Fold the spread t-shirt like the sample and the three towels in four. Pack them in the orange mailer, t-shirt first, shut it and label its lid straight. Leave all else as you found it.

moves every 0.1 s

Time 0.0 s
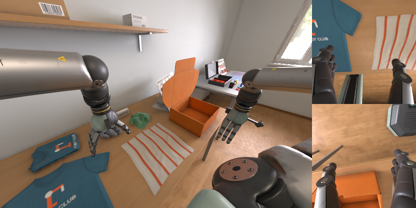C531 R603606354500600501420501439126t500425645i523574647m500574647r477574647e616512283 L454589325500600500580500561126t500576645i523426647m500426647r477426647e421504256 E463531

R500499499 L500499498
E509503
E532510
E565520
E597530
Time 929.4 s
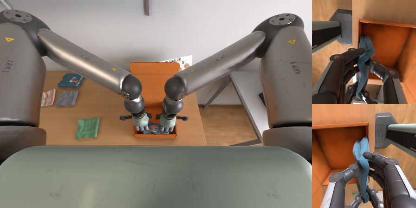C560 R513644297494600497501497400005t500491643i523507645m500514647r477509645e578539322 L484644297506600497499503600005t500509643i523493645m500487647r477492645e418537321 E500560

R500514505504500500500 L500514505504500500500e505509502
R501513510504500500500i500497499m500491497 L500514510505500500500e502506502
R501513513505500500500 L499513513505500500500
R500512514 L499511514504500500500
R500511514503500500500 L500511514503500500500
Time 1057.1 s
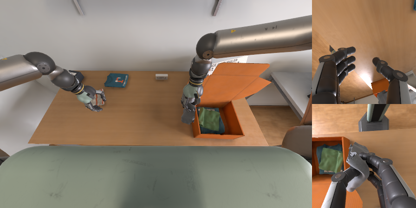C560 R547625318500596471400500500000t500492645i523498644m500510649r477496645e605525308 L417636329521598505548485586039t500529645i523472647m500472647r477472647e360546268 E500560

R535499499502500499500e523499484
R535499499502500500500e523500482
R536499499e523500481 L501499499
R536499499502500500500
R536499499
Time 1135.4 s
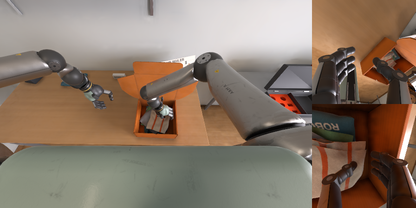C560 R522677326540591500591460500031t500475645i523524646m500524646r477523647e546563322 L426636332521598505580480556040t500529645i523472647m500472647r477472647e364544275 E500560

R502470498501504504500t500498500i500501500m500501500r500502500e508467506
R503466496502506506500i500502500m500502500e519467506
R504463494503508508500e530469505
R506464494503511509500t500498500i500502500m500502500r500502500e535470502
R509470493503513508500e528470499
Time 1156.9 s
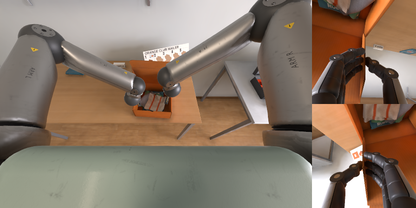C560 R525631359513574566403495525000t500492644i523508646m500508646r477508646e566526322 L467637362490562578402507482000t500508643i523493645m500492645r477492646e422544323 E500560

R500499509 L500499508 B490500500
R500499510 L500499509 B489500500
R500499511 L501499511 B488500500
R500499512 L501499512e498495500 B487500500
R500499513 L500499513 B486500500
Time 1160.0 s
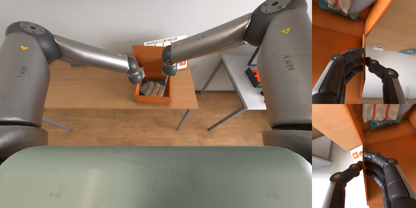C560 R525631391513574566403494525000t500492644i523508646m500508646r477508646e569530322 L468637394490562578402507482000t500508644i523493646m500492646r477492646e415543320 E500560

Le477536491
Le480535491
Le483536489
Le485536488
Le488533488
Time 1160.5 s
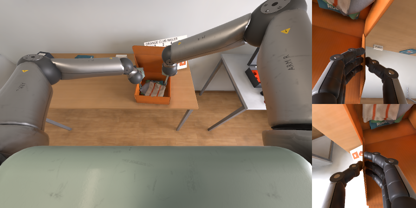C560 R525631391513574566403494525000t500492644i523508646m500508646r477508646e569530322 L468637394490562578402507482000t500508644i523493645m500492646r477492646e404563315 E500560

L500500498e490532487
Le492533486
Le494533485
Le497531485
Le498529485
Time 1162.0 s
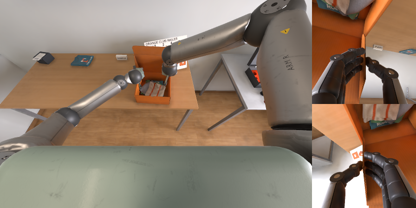C560 R525631391513574566403494525000t500492644i523508646m500508646r477508646e569530322 L467637394490562578402507482000t500508644i523493645m500492646r477491646e404606290 E500560

Le513516491
R500500498501500500500 L503501498501500500500e509510494
R501502496502500500500e502507501 L503503496503500500500e500500499
R501504494504500500500m500497499r500491496e504512502 L503506495505500500500
R500506492506500499500e503515502 L502508493506500500500
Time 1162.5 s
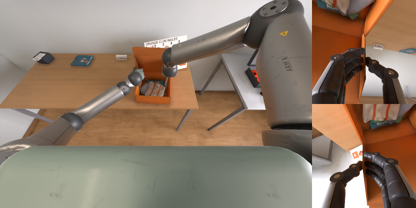C560 R525632390513572568403494525000t500492644i523508646m500508646r477508646e570532322 L467638393490559580402508483000t500508644i523493645m500492646r477492646e404609287 E500560

R500508490507500499500e500517503 L502510492507500499500
R500509490508500500500e500517503 L502511492508500499500
R500511489509500500500e501521502 L500513491509501500500
R501512488509499499500e501522501 L499514491509502501500
R501513488509498498500e499522500 L498515491509503501500
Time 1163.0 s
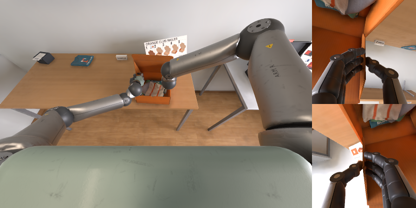C560 R525638385513561578403492523000t500492644i523508646m500509646r477508646e571542324 L467644389492547588402510485000t500508644i523493645m500492646r477492646e398602291 E500560

R501513489509498498500e502526502 L498516492510503501500
R501513490509498498500e502526501 L498516492510503501500
R502513491509498498500 L499515493509503501500
R502512492509498498500 L499514494509502502500e509505502
R501511492508499499500 L499513494508502502500
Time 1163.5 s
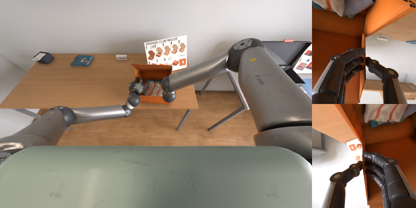C560 R526645381512547587402493517000t500492644i523508646m500509646r477508646e570554324 L465651386495532595401509492000t500508644i523493645m500492646r477492646e400602291 E500560

R501509494507499499500 L500511495507502501500
R501508494505499499500 L500510496506502501500
R501505495504499499500 L501507497505502501500
R501503497503500500500 L502504497
R501502498502500500500 L502503498502500500500
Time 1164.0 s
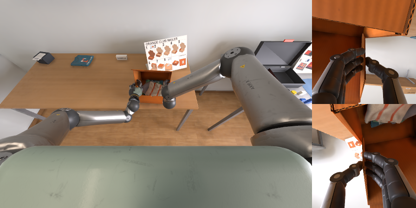C560 R526649379511539591401493515000t500492644i523508646m500509646r477508646e568560323 L464655384497523597400508495000t500508644i523493645m500492646r477492646e402605290 E500560

hold
hold
R500498499
hold
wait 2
R501498500
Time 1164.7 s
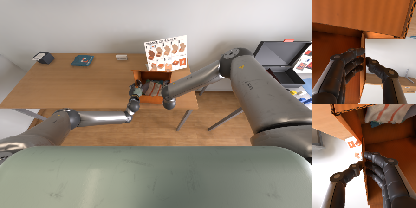C560 R526650379511539592401493515000t500492644i523508646m500509646r477508646e568560323 L464656384497522598400508495000t500508644i523493645m500492646r477492646e403606290 E500560

hold
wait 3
Rt500509496i500497499m500497499r500493497
R501498499500500500500t500503499i500499500m500499500r500497499
R501499499500499499500t500499500i500501500m500501500r500501500
R502499498
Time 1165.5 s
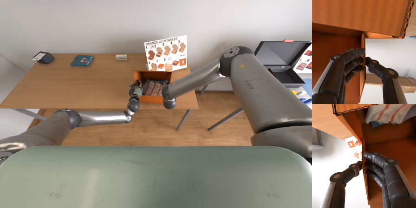C560 R527650379511538592401495514001t500490644i523508646m500509646r477509646e568559323 L464656384497522598400508495000t500508644i523493645m500492646r477492646e403606290 E500560

R502499498500499499500t500501500i500499500m500499500r500499500
R502499498500499499500i500500499m500500499r500499500
R501499498500498498500t500500499i500502500m500502500r500501500
R501498497500498498500t500496499i500505500m500505500r500505500
R502498496500498498500t500499499i500502501m500502501r500501500
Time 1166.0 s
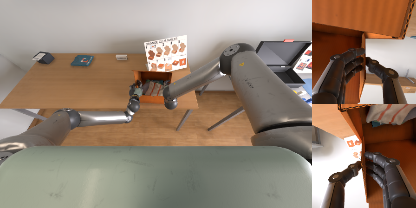C560 R527649379509538592401497511004t500489644i523510646m500511646r477510646e567557324 L464656384497522598400508495000t500508644i523493645m500492646r477492646e403606290 E500560

R502498495500498498500t500496499i500504500m500504500r500504500
R502497492500498498500i500502500m500502500r500502500
R501493483500498498500t500493500i500506500m500505500r500505500
R501490475500498498500t500496500i500503500m500502500r500502500
R502488471t500495501i500505501m500505500r500505500 Li500503499r500509496
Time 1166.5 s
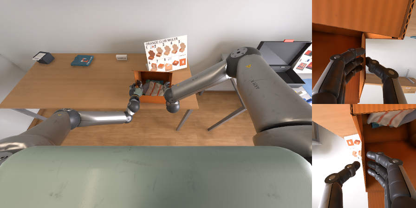C560 R528646371507538592400501507016t500482644i523516646m500516646r477515647e573559323 L464656384497522598400508496000t500508644i523493645m500492646r477492646e403606290 E500560

R505488472501499499500t500498501m500503500r500503500
R508489476501499499500t500495501i500506500m500506500r500506500
R510491479501499499500t500492500i500508500m500508500r500508500
R509492483t500492500i500508500m500508500r500508500
R507494488
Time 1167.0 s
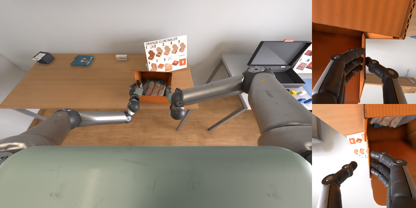C560 R532642360506538592400503506033t500474645i523524647m500525646r477524647e591572315 L464656384497522598400508495000t500509644i523493645m500492646r477492646e403606290 E500560

hold
R501498498m500501500
hold
R500499498
hold
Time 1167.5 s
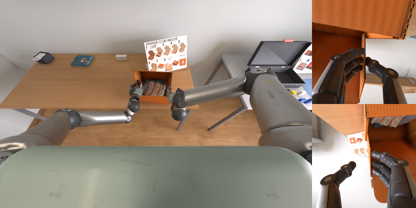C560 R533641359506538592400503506036t500472645i523526647m500526646r477526647e593573314 L464656384497522598400508495000t500509644i523493645m500492646r477492646e403606290 E500560

R501498498500500499500t500499500
R504495498498498497500
R508491497496497496500i500501500m500501500r500501500e507481502
R512485496494495494500e513473500
R514481496492494491500t500499500e518470498
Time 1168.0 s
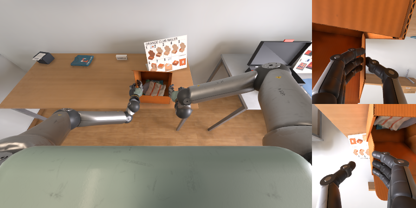C560 R537636358504544590401511499038t500472645i523527647m500527647r477527647e597566314 L464656384497522598400508495000t500508644i523493645m500492646r477492646e403606290 E500560

R515478497491494490500i500501500m500501500r500501500e522471494
R513477497490493489500t500499500i500502500m500501500r500501500e524477491
R511477497490492489500t500499500e520481489
R509477497490492489500t500498500m500501500r500502500e511475495
R507477498490493488500m500501500r500501500e500465503
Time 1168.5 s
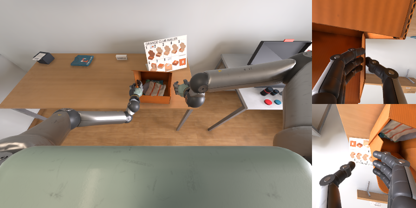C560 R543626357503558581405527483040t500470645i523528647m500528647r477528647e608554309 L464656384497522598400508495000t500509644i523493645m500492646r477492646e403606290 E500560

R504477499490493488500i500501500m500502500r500501500e495460504
R501478500491492489500r500501500e498461499
R500478500492491489500t500499500i500501500e501463495
R498476503492489490500r500501500e500463494
R495477505493489490500t500499500i500501500m500501500r500501500e499467494
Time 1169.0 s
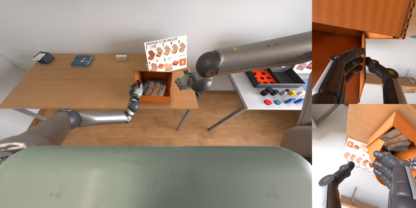C560 R544614358503571570419543460043t500469645i523529647m500530647r477529647e607533308 L464656384497522598400508495000t500509644i523493645m500492646r477492646e403606290 E500560

R492476507493488490500e496472495
R490476509493488490500t500499500i500501500m500501500r500501500e493474496
R488476512493488490500t500499500r500501500e492477498
R486478513493488490500i500501500m500501500r500501500
R485481513494488491500t500499500r500501500
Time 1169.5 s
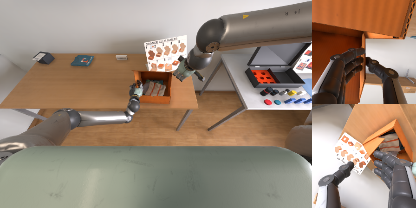C560 R538602364502579562438549439045t500468645i523530647m500530647r477530647e603519307 L464656384497522598400508495000t500509644i523493645m500492646r477492646e403606290 E500560

R484483513494488491500t500498500i500501500m500501500r500501500e480483504
R483487513493488490500i500501500r500501500e475483506
R481491513494488491500i500502500m500501500r500502500
R477496514494489492500m500501500
R472499516495489493500t500498500i500502500m500502500
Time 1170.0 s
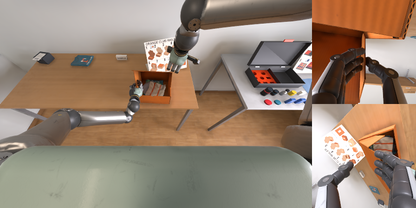C560 R526597373503586551465549420047t500467645i523532647m500532647r477532647e590512311 L464656384497522598400508495000t500509644i523493645m500492646r477492646e403606290 E500560

R464502518495489494500r500501500
R457505519495489495500m500502500r500501500
R455507518495489495500i500501500e449505513
R459509517495489495500t500498500i500502500r500502500
R470510512496490495500m500501500
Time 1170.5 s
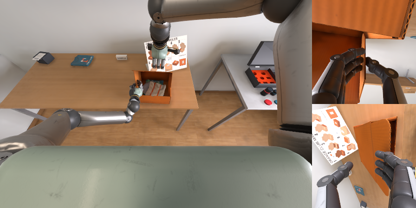C560 R504601383502590543487543410051t500465645i523534647m500533646r477533647e566514317 L464656384497522598400508495000t500509644i523493645m500492646r477492646e403606290 E500560

R482511506497492496500t500499500i500501500
R493510500498495498500
R500510494
R502506495
hold
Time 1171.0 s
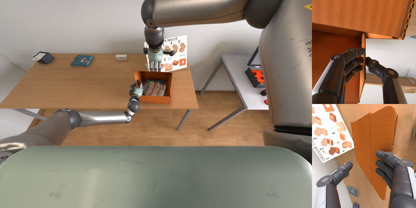C560 R501606383503591540494540409052t500464645i523534647m500534646r477534647e559518319 L464656384497522598400508495000t500509644i523493645m500492646r477492646e403606290 E500560

hold
R501502503500499500500
R501505505
R501506501
R501505495 L501499499500501500500
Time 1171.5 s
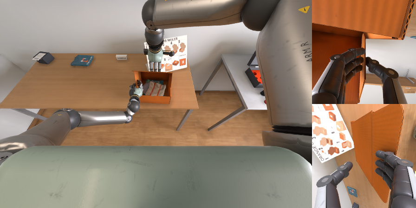C560 R501608384502592540495540409052t500464645i523534647m500534646r477534647e559519319 L464656384497522598400508495000t500509644i523493645m500492646r477492646e403606290 E500560

R501505491 L500499499
R501506491501500500500t500499500i500501500m500501500r500501500
R501508491r500502500 L500498499500500501500
R501509491501500500500m500502500
R501511492r500503500 L500497500501501500500
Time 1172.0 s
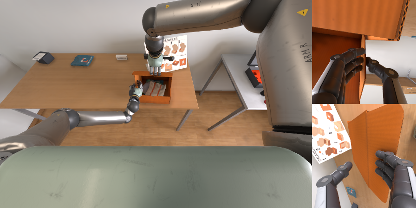C560 R501612380502591541495541409053t500464645i523534647m500534646r477534647e561520320 L464657384498522598400507497000t500509644i523493646m500492646r477492646e402605290 E500560

R500513493501500500500i500502500m500502500 L499497500501501500500
R500514495502500500500i500501500m500502500r500503500 L499497499
R500514496t500499500i500501500m500503500r500504500 L500497499500500500500
R501514498r500505501
R501514500501500499500r500507501 L501497499500501501500
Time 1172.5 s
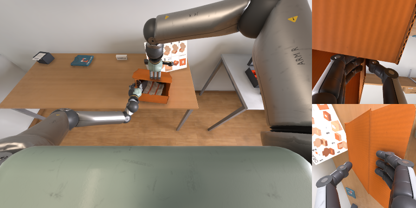C560 R501618379502591542495542409054t500463645i523536647m500535646r477533646e561524321 L463656384499522598400506498000t500509644i523494645m500493646r477492645e402605290 E500560

R501515501502500499500t500499500m500503501
R501515502r500508501 L500498499
R501513503
R501512504t500499500i500501500m500501500r500509501 L500497498500500500500
R501511504502500500500r500510502 L500497498
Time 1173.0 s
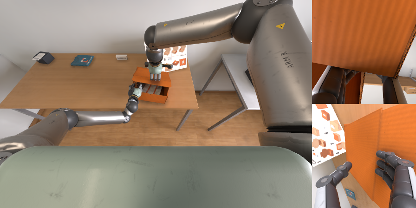C560 R501624381502590543495543410057t500463645i523536647m500537647r477533645e560528322 L463657384500522598400504499000t500509644i523494645m500493646r477493645e401605290 E500560

R501511505r500511502 L500496499500501500500
R501510505r500512502 L500496500
R501510504t500499500i500501500r500513502
R501508504m500500499 L500497499501500501500
R502507503m500499500r500512501 Lt500487494i500504498m500505498r500507497
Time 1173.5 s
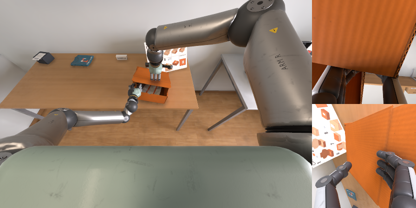C560 R501627384502590544494544410058t500462645i523537647m500538647r477536647e559530323 L463656384501522598400503500000t500509644i523493646m500493646r477493645e400604290 E500560

Rr500512501 L500498499
hold
Rr500512501
hold
Rr500513501
hold
R501503497
R501502496e494499500
R501501495
